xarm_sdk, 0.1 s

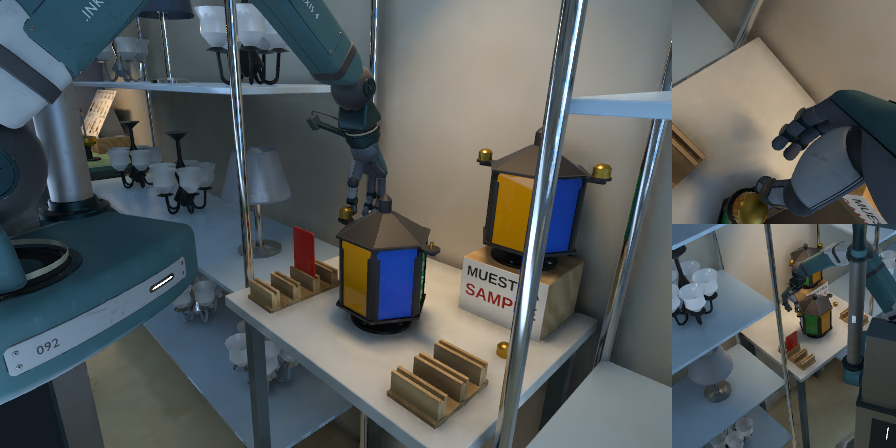R 241 545 181, -10 -28 -95, 32 90 -30, 32, tips 18 28 123, 23 75 125, 6 75 125. Base. Camera 502 -223 427, -36 88 -32, 93 38 0
arm.set_servo_cartesian([240.6, 544.6, 181.1, -162.7, 0.0, 160.2])
arm.set_gripper_position(281)
arm.move_thumb(17.8, 28.4, 123.0)
arm.move_index(23.5, 75.0, 125.5)
arm.move_middle(6.1, 75.4, 125.5)
base.move(0.0, 0.0, 0.0)

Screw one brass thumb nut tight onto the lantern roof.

arm.set_servo_cartesian([243.7, 534.4, 179.7, -163.4, 0.1, 159.7])
arm.set_gripper_position(328)
arm.move_thumb(9.4, 22.7, 123.5)
arm.move_index(23.4, 75.5, 125.7)
arm.move_middle(6.1, 76.1, 125.2)
base.move(0.1, 0.0, 0.0)
